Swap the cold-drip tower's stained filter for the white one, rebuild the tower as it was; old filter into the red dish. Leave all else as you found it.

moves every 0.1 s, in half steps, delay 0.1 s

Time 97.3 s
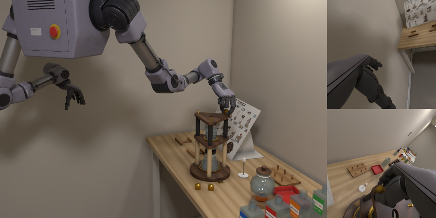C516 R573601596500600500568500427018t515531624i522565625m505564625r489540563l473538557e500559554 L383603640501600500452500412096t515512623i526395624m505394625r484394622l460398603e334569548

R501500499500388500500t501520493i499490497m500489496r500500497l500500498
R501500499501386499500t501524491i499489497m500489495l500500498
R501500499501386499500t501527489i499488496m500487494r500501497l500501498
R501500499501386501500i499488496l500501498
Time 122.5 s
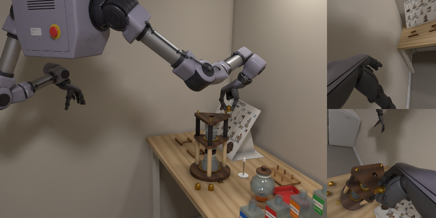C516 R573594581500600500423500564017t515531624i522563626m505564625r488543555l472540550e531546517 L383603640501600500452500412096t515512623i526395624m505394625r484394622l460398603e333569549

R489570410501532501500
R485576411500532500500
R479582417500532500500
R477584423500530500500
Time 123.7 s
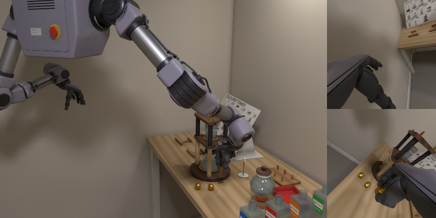C516 R558646535499600500477500597018t515531624i522563625m505564625r488543555l472540550e515549474 L383603640501600500452500412096t515512623i526395624m505394625r484394622l460398603e334569548

R484584479500526500500
R491566489500522497500
R497546497500516497500
R499536499500512500500
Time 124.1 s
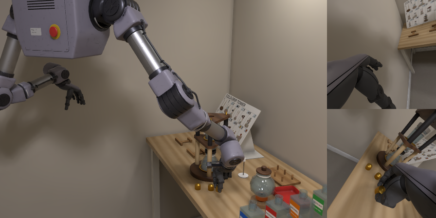C516 R554664530500600500495500600018t515531624i522563625m505564625r488543555l472540550e508558480 L383603640501600500452500412096t515512623i526395624m505394625r484394622l460398603e334569548

R501532501500510500500
R501530501499510499500t502511497i500494498m500494498
R499518501500508500500t501504499i500498499m500498499
R500506500t500499500i500501500m500501500
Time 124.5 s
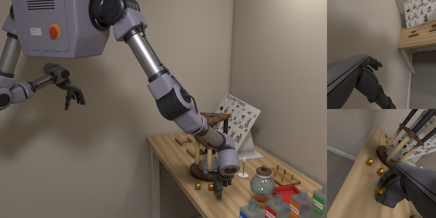C516 R554671530500600500503500600018t515531624i522563625m505564625r488543555l472540550e507562487 L383603640501600500452500412096t515512623i526395624m505394625r484394622l460398603e334569548

hold
Rt500499500i500501500m500501500
Ri500501500m500501500
Rt500497500i500503500m500503500
Rt500494500i501507500m500507500r500499503l500499503
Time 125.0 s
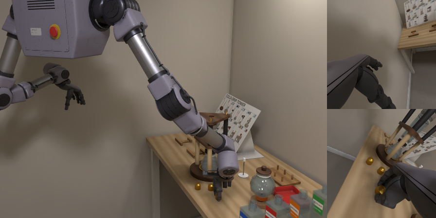C516 R554672530500600500505500600022t515528624i522565625m505566625r488543555l472540550e507562487 L383603640501600500452500412096t515512623i526395624m505394625r484394622l460398603e334569548

Rm500505500r500497506l500499504
Ri500503500r500497507l500499505
R500494500r500498506l500499505
R501478499499502499500r500500504l500499504
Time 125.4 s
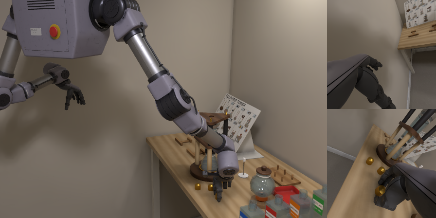C516 R554672530500600500505500600034t515523624i523572625m505572625r489540561l473539554e507562487 L383603640501600500452500412096t515512623i526395624m505394625r484394622l460398603e334569548

R504456501499504499500t500497500i500502500m500502500r500500503l500499503
R510434512500506500500t500494500i501506500m500505500
R516418526501506501500t500491500i501509500m500509500
R522406540501508499500t500492500i501508500l500500501
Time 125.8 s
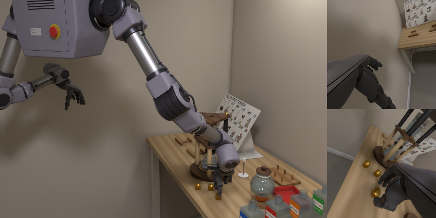C516 R555664531500600500507500600038t515520624i523573625m505574625r489540566l473538559e506558478 L383603640501600500452500412096t515512623i526395624m505394625r484394622l460398603e334569548

R523402549501508499500
R520404557500508500500
R519404562501506501500
R513404565501504501500
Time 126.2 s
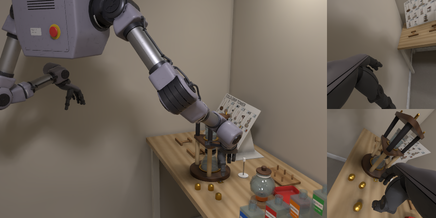C516 R559644540501600500512500599053t515513624i524581625m505581625r489540566l473538560e510550469 L383603640501600500452500412096t515512623i526395624m505394625r484394622l460398603e334569549

R509408566500504500500
R506412572
R503414575501502501500
R501416575501502501500
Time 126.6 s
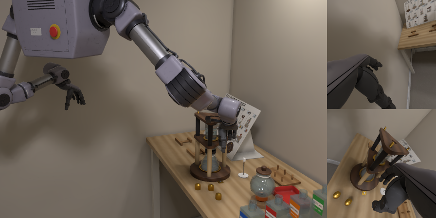C516 R562625554501600500515500599054t515512624i524581625m505581625r489540566l473538560e516545469 L383603640501600500452500412096t515512623i526395624m505394625r484394622l460398603e334569548

R498418578
R494420585500502503500
R483418605i501509500
R471426621503500503500i502517500
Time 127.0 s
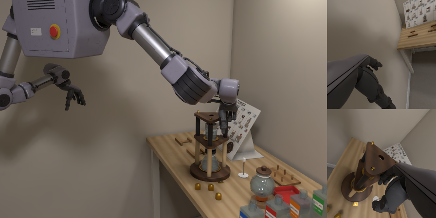C516 R564609566500600499518501598047t515512624i522567625m505581625r489540566l473538560e520546475 L384604639501600500452500412096t515512623i526395624m505394625r484394622l460398603e334569548

R458444626503500500500i503532503
R450470629504500501500i503536503m500508501
R473498593499504499500i500505500
R487520554i499495500
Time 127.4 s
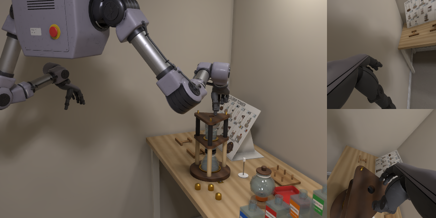C516 R558597591499600501519500598057t515512624i524587625m505581625r489540566l473538560e514560497 L382603641500600500452501412096t515512623i526395624m505394625r484394622l460398603e334569548

R489534529i499492500
R497538506500500497500
R500532500t500503500m500498500
R499518499t500507500i500496500m500494500
